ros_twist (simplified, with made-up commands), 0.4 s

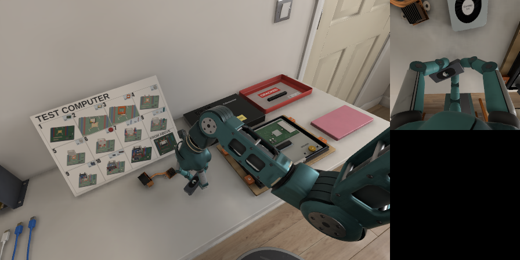R 179 363 49, 0 0 -100, 27 -96 0, 27, tips 0 -22 151, 18 10 151, -20 11 151. Base. Camera -113 183 559, 65 36 -67, 37 -92 -13

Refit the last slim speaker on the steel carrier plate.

twist: {linear: {x: 0.009, y: -0.011, z: 0.074}, angular: {x: 0.00, y: 0.00, z: -0.03}}
gripper: {position: 0.012}
thumb: {thumb_x: 0.000, thumb_y: 0.000, thumb_z: 0.000}
index: {index_x: 0.000, index_y: 0.000, index_z: 0.000}
middle: {middle_x: -0.002, middle_y: -0.003, middle_z: 0.000}
cmd_vel: {linear: {x: 0.000, y: 0.000}, angular: {z: 0.000}}
